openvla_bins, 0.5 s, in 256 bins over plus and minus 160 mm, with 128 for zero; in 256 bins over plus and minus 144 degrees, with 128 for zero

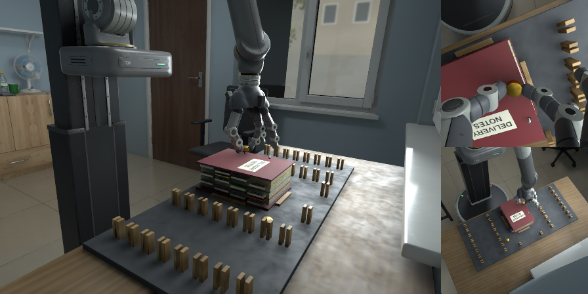R 76 -8 856, -3 96 27, 83 -12 54, 20, tips 0 -24 176, 30 94 176, 0 19 178, -30 94 176. Base. Camera 342, 4 -96 -27

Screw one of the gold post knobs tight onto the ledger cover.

128 128 128 126 180 142 8 128 128 128 128 128 128 128 128 128 128 128 128 128 128 128
